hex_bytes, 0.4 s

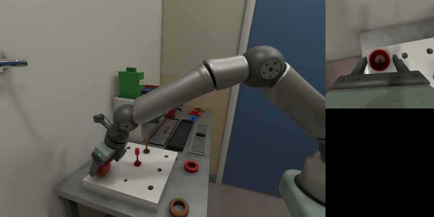R -195 357 450, -46 87 20, 40 0 92, 75. Base. Camera 437, 1 31 95, 100 -3 0

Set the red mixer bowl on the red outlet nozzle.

7FC7FD80480080080093C800800800
